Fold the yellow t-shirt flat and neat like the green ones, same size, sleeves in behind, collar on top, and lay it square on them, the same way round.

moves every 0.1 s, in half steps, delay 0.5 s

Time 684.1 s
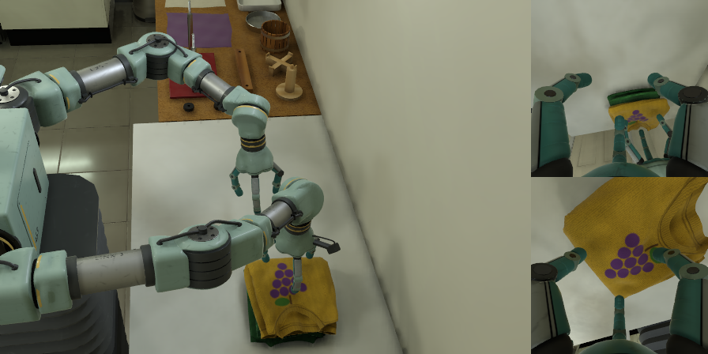C545 R533771453500600500422500437104t500440647i552530647m448530646e486696401 L513762499512597481586500551090t500553647i545474647m454474646e447694547

R477514505
R483514502
R490512501
R494514497
R497516497
R497518497
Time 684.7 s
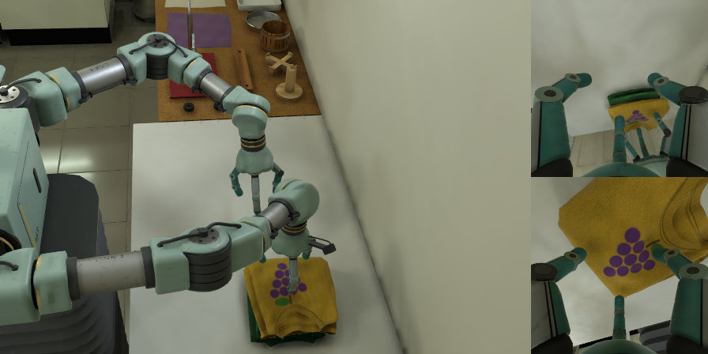C545 R530773454500600500422500437104t500440647i552530647m448530646e487696400 L513762499512597481586500551090t500553647i545474647m454474646e447694547

R497518497
R497518497
R496518496
R494516497
R496512496
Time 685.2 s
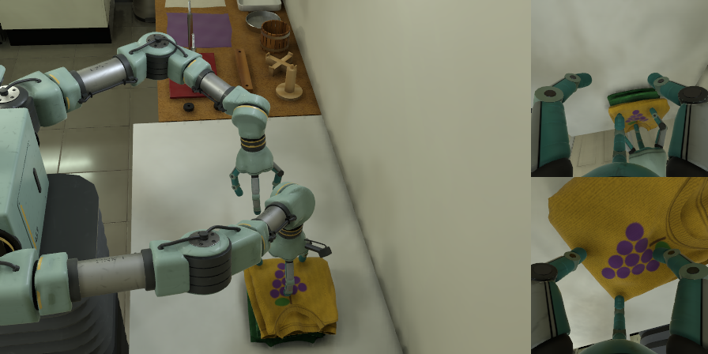C545 R530777454500600500422500437104t500440647i552530647m448530646e486699400 L513762499512597481586500551090t500553647i545474647m454474646e447694547

R497506497
R497504497
hold
Ri501500500m501500500
R496496496t500499500
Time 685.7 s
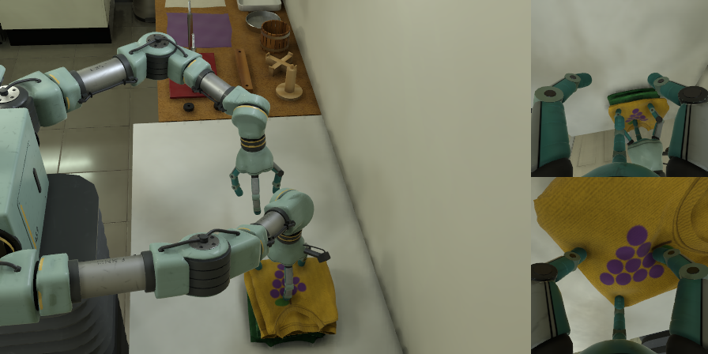C545 R529782454500600500422500437104t500440647i552530647m448530646e486702401 L513762499512597481586500551090t500553647i545474647m454474646e447694547

R496490496m501500501
R496480496
R497474497
R497470497
R496470498
R497472497
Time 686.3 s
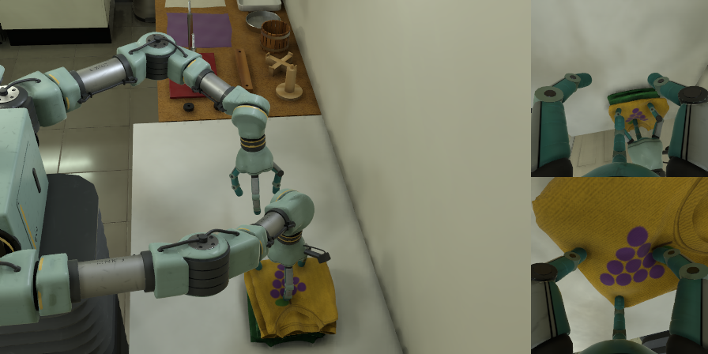C545 R529781454500600500422500437104t500440647i552530647m448530646e486701401 L513762499512597481586500551090t500553647i545474647m454474646e447694547

R497476497
R496484496
hold
hold
hold
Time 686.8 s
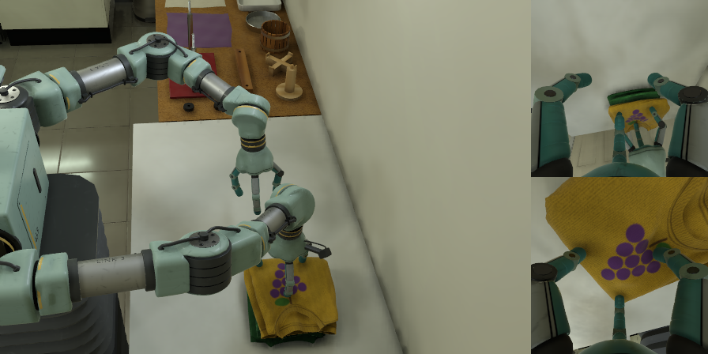C545 R529776454500600500422500437104t500440647i552530647m448530647e487698400 L513762499512597481586500551090t500553647i545474647m454474646e447694547

R507496499
R517496501
R524498502
R530498503
R530498503
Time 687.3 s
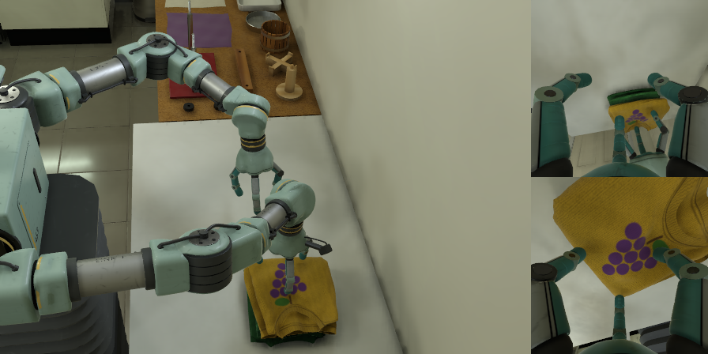C545 R529774454500600500422500437104t500440647i552530647m448530647e487696400 L513762499512597481586500551090t500553647i545474647m454474646e447694547

R523498501
R511502498
R502506496
R495512494
R493514495
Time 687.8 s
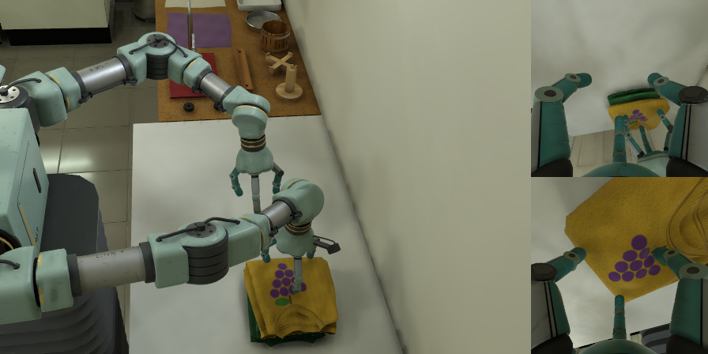C545 R536774455500600500422500437104t500440647i552530647m448530647e484699408 L513762499512597481586500551090t500553647i545474647m454474646e447694547

R493516495
R493518495
R490518495
R489516494e482526528
R489514494
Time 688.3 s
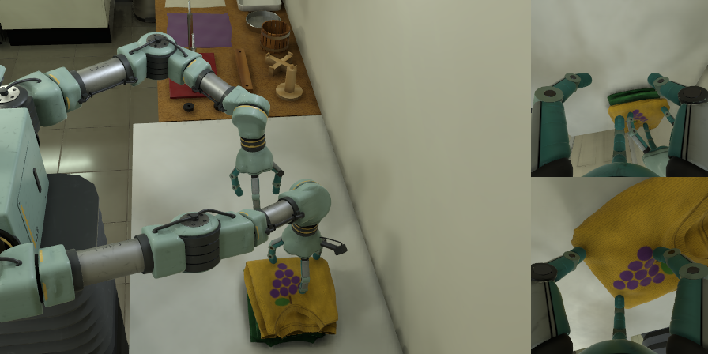C545 R538777455500600500422500437104t500440647i552530647m448530647e481703415 L513762499512597481586500551090t500553647i545474647m454474646e447694547

R488512492t500501500m500500499
Rt500501500m499500499
hold
Ri499500500
R489502494
